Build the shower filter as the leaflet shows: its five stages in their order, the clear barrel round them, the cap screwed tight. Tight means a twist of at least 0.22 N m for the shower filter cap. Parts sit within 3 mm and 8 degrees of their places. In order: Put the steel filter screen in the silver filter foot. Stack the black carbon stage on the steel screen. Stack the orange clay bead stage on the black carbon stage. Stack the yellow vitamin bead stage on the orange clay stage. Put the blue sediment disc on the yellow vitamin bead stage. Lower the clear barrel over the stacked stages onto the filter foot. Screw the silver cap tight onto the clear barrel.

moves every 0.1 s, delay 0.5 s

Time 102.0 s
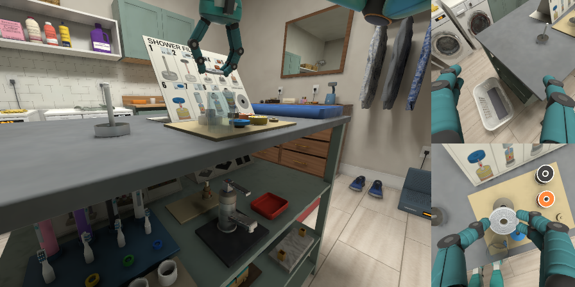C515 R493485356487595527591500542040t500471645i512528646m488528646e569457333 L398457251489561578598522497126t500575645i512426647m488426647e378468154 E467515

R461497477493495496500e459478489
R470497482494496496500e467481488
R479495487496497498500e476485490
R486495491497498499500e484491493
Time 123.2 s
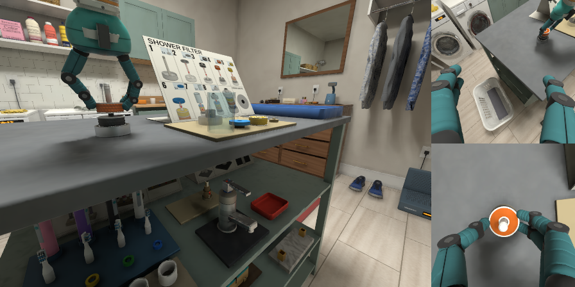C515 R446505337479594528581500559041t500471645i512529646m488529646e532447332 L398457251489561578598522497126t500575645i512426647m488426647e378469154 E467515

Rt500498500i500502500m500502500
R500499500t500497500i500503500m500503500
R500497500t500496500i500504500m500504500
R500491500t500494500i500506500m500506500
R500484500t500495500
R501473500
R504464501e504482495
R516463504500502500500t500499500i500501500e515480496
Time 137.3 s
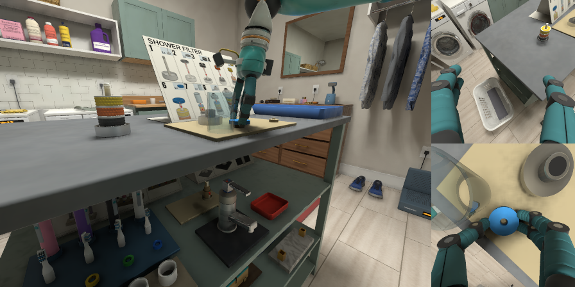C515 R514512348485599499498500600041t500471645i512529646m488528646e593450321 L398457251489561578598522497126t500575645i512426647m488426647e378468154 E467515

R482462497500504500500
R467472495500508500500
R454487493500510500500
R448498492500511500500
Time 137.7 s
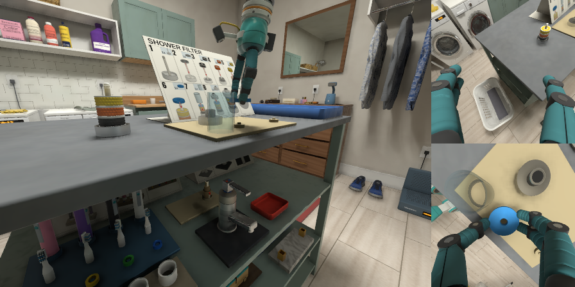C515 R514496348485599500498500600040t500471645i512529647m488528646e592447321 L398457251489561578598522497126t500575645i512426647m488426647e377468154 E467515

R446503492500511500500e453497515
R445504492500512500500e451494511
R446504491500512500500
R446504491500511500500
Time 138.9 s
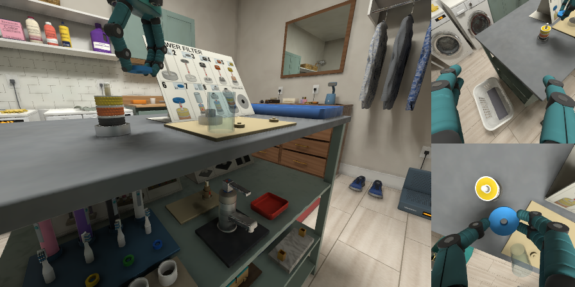C515 R458486340486599506538500592040t500471645i512529647m488528646e540442332 L398457251489561578598522497126t500575645i512426647m488426647e378468154 E467515

R490503498501500501500
R481506496
R478508495500500501500e482500496
R482508496
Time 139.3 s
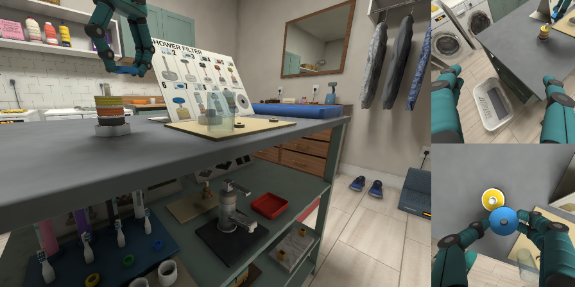C515 R455487340486599506540500592040t500471645i512529647m488528646e536442331 L398457251489561578598522497126t500575645i512426647m488426647e377468154 E467515

R489507498501500501500
R496508499
R500509500
R500510500
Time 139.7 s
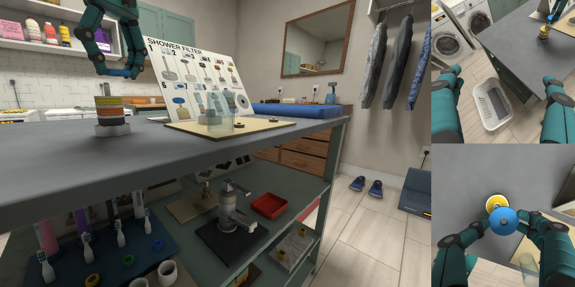C515 R449489338485599507540500592040t500471645i512529647m488528646e531443331 L398457251489561578598522497126t500575645i512426647m488426647e378468154 E467515

R500514500
R500516500
R500511500
hold
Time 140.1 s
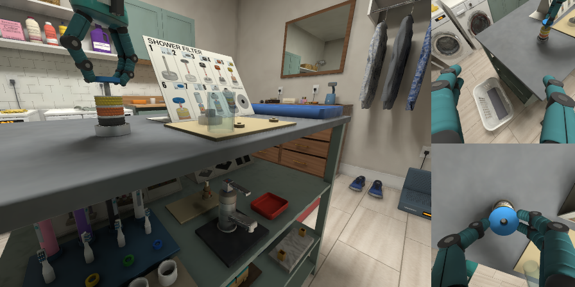C515 R446492338485599507540499592040t500471645i512529647m488528646e529444330 L398457251489561578598522497126t500575645i512426647m488426647e377468154 E467515

hold
Rt500510498i500491498m500493499
Rt500503499i500497499m500498499
R500499500t500499500i500501500m500501500
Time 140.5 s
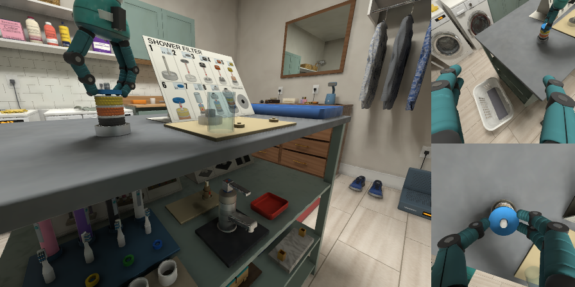C515 R446498338485599507540499592040t500471645i512529647m488528646e529446331 L398457251489561578598522497126t500575645i512426647m488426647e377468154 E467515

Rt500498500i500502500m500502500
R500499500t500497500i500503500m500503500
R500497501t500496500i500504500m500504500
R500490500t500488500i500511500m500512500
R502483500500501500500
R513478499501504501500
R526477499502508503500
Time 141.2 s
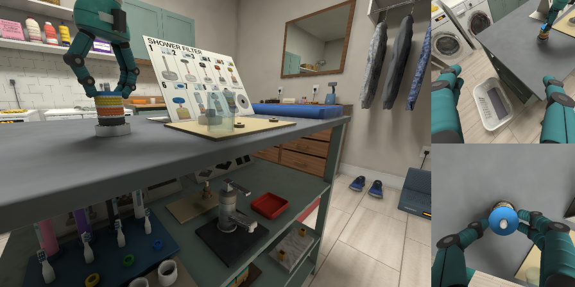C515 R446497338485599507540499592045t500469645i512531647m488530646e529446331 L398457251489561578598522497126t500575645i512426647m488426647e378468154 E467515

R541485498503511504500
R552495498503514504500e557494503
R557502498503515505500e562495499
R557503498504515505500
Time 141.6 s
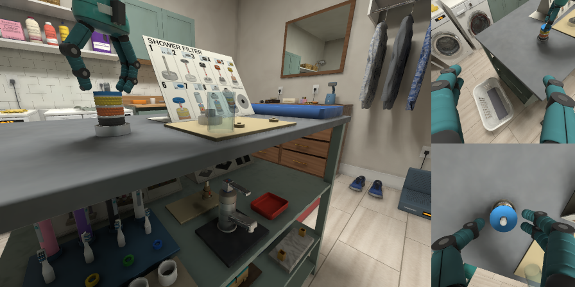C515 R447492338484598508541499591065t500458645i512540647m488540647e531444331 L398457251489561578598522497126t500575645i512426647m488426647e378468154 E467515

R557503497504515505500
R556503497503515504500
R554503498503513504500
R549504498503511503500
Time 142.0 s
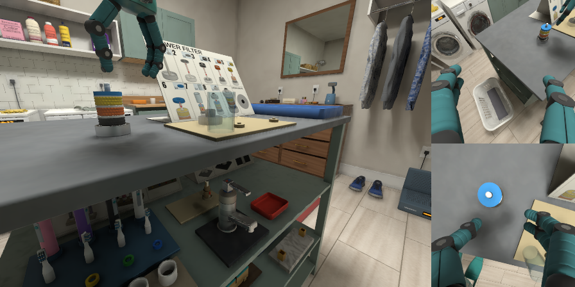C515 R465487337480597516557498582068t500457645i512542647m488542646e554440332 L398457251489561579598522497126t500575645i512426647m488426647e377468154 E467515

R537505498503511503500
R522505499502510503500
R509504500
hold
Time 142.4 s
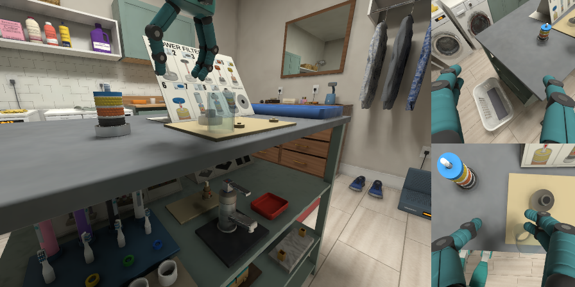C515 R489488336477594526573499568068t500457645i512542647m488542646e579441326 L398457251489561579598522497126t500575645i512426647m488426647e377469154 E467515

hold
R500500500
R500501500
R499508500
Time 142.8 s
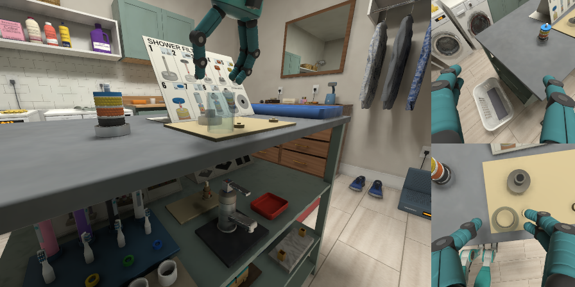C515 R503490335477591534583500556068t500457645i512542647m488542646e591443320 L398457251489561579598522497126t500575645i512426647m488426647e377469154 E467515

R499515500
R499519500
R499518501
R499517500
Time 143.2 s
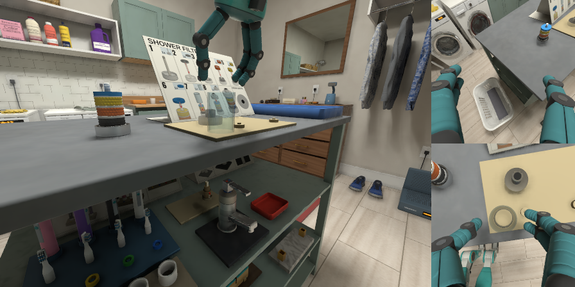C515 R503491335477592533583500556068t500457645i512542647m488542646e591443320 L398457251489561578598522497126t500575645i512426647m488426647e378468154 E467515

R500515500500501500500
R500509500
hold
hold
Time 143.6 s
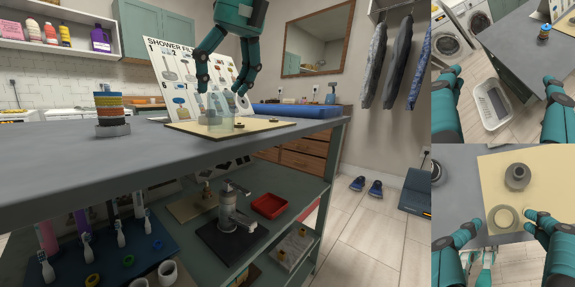C515 R503498335477592533583500556068t500457645i512542647m488542646e591445321 L398457251489561578598522497126t500575645i512426647m488426647e378468154 E467515

hold
Rt500509500i500492500m500492500
Rt500512500i500488500m500488500
Rt500512500i500488500m500488500
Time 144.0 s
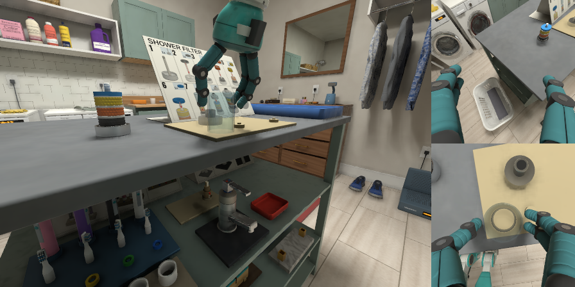C515 R503502335478592533583500556068t500457645i512542647m488542646e590446321 L398457251489561578598522497126t500575645i512426647m488426647e378468154 E467515

Rt500502500i500498500m500498500
Rt500505499i500497499m500497499
Rt500511497i500493498m500493498
Rt500513497i500490498m500491498
hold
R500495500t500514497i500489498m500490498
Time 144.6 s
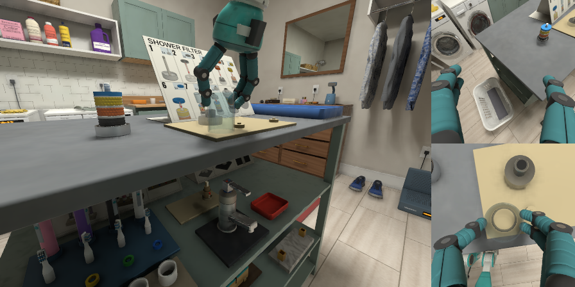C515 R503502335478592533583500556051t500465646i512533647m488533647e590446321 L398457251489561578598522497126t500575645i512426647m488426647e378468154 E467515

R500486500
R499475500e500491497
R498464500500499500500e497488497
R491458500e490488502
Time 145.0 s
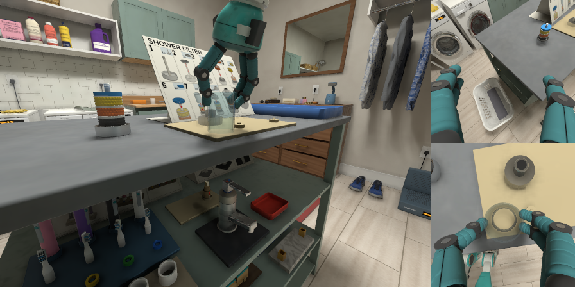C515 R503502335478592533583500556049t500467645i512533646m488533646e590446321 L398457251489561578598522497126t500575645i512426647m488426647e378468154 E467515

R481458500500499500500e479488508
R469465500e465487513
R457474501500499499500e453486515
R448485502
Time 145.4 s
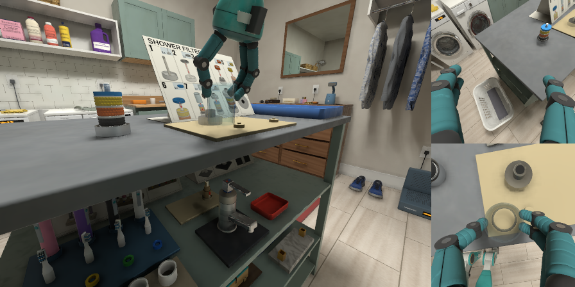C515 R502494335478592533583500556049t500467645i512533646m488533646e590442320 L398457251489561578598522497126t500575645i512426647m488426647e377468154 E467515

R445494502501499500500
R445499501
R445500501500499501500
R447500501500499501500
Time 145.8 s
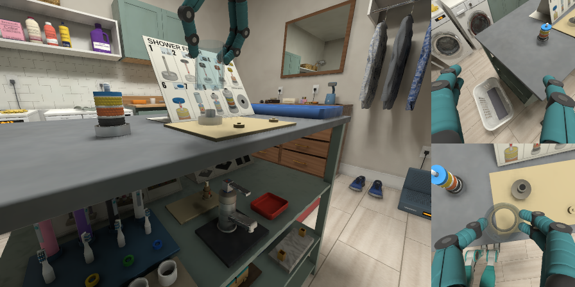C515 R493478336477592533582500557049t500467645i512533646m488533646e576437325 L398457251489561578598522497126t500575645i512426647m488426647e377468154 E467515

R449500502e452497497
R457500501
R469500501501499501500
R482500501
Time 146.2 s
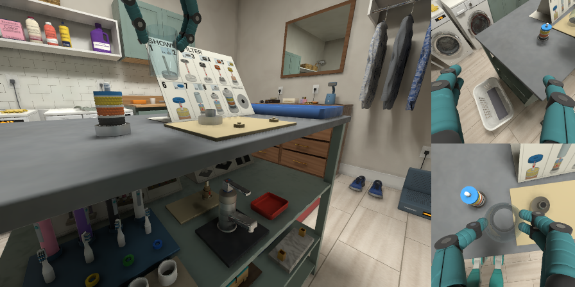C515 R469475337477592533582499558049t500467645i512533646m488533646e552435330 L398456251489561578598522497126t500575645i512426647m488426647e377468154 E467515

R493500500
hold
R500500500
hold
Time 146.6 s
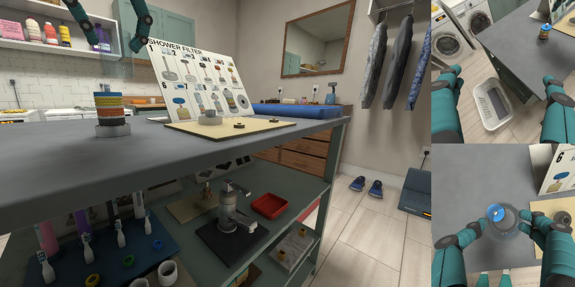C515 R449476337477592532581500559049t500467645i512533646m488533646e535435328 L398457251489561578598522497126t500575645i512426647m488426647e378469154 E467515

R500504500499500500500
R500511500
R500515500499500500500
R500513500499500500500
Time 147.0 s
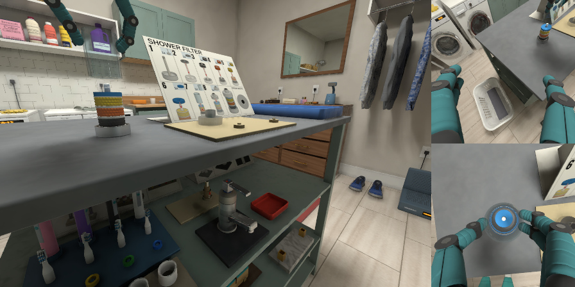C515 R446476337476591533581500559049t500467645i512533646m488533646e533435328 L398457251489561578598522497126t500575645i512426647m488426647e378469154 E467515

R500510500
R500508500
R500511500
R500518500
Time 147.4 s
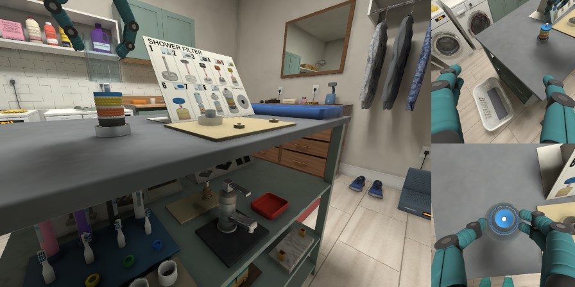C515 R446479337476592532581501559049t500467645i512533646m488533646e533437329 L398457251489561578598522497126t500575645i512426647m488426647e378469154 E467515

R500526500
R500531500e501511504
R500531500e501509503
R500527500e501509503
